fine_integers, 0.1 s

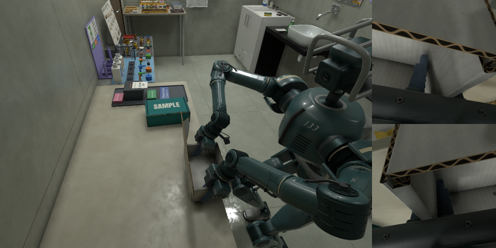R 486 -91 821, 45 -2 -89, 2 100 -1, 10. L 494 126 823, 48 3 -88, -3 100 1, 20. Base. Camera 637 527 1525, -13 -75 -65, -99 15 2
48649,-9057,82077,198,26755,-218,950,49439,12610,82275,-312,26459,283,2002,0,0,0

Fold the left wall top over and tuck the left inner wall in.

48582,-8782,81872,78,26674,-178,875,49095,13086,79875,-502,26477,840,1433,-8,-7,0
